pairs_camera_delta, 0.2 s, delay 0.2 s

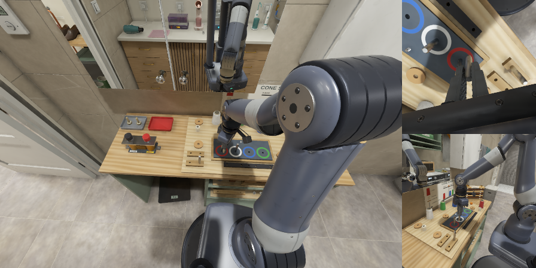R 112 52 688, -1 60 80, -54 67 -51, 11. Base. Camera 718, 0 -60 -80

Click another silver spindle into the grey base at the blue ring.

position x=+89 y=+6 z=+18 rotation rx=+0.0 ry=+0.3 rz=-0.2 grip=-11 | base forward=+0 left=+0 turn_left=+0.0
